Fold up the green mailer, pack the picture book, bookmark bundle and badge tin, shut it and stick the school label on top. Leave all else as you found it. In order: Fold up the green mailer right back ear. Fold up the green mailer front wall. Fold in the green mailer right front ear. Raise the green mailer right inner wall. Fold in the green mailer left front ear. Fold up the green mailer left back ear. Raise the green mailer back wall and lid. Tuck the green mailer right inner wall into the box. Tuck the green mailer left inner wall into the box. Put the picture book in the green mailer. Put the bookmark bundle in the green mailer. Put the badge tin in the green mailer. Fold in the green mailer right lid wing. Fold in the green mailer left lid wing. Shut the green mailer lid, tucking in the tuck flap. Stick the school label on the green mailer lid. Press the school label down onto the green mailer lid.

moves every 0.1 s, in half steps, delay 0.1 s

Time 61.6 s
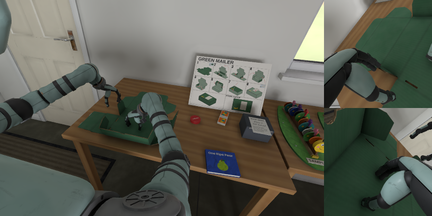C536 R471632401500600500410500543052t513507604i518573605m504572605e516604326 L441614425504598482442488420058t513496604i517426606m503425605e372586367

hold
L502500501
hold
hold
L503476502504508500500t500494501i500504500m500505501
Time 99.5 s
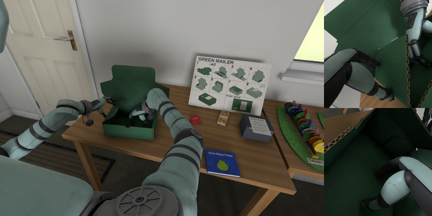C536 R475632405500600500405500530054t512505605i517572605m504573605e525587334 L442613406528587542450550429056t509491607i516424607m503420606e359617340

L517508503486556513500t507475493i501514497m500507499
L517506503487554515500t509470488i501518493m500515497
L515506502487550518500t509465485i500525491m500523496e504436549
L513506501487550523500t507477492i500514495m500515498e523450545
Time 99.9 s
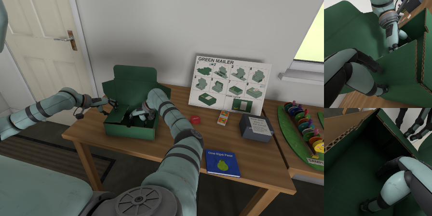C536 R475632405499600500405499530059t512501604i517571605m504573605e526587333 L443615406532593521421538453027t507477604i517443606m503432604e349599351

Rt501507500i501501500 L513506501491550525500t506496499i501498501m500503501
Rt501510500i501500500 L511512501500548528500t505519503i501479504m500486503
Rt501512501i500497501m500499501 L509518500509544528500t505512503i501486504m500495502
Rt501510501i500498501m500500501 L506524501519536523500t505519503i501482502m500493501
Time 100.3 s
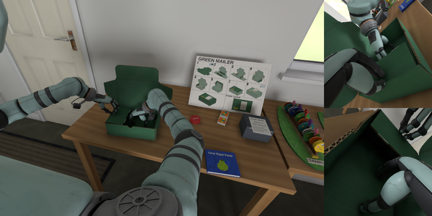C536 R476632405499600500405499530060t512500604i517572605m504573604e526587333 L444615406520598507404520483011t509470602i517450603m503443604e355589360

Rt501508501i500499501 L503524506529526514500t503508501i501492500m500501500
Rt500506500 L499524511531512506500t500508500i500489500m500494500
Rt500505500i501500500 L498526515531502499500t499500500i499500500m500498501
Rt500504500m500501500 L499530518530498496500t499500500i500502500m500498501
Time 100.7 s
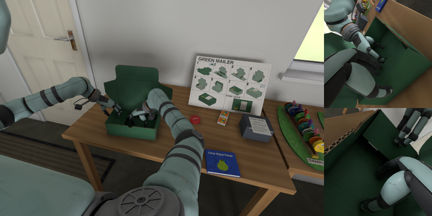C536 R476632405499600500405499530058t513503604i517573605m504573605e526587333 L445619407511597522401510505039t514486605i518433605m503436605e358590361

Rt500503500 L497532517528496495500t500497500i500501500m500499500
Ri500501500 L496530516526496494500t500491499i500504500m500502500
L497528514524496495500m500502499
L498524512519496495500
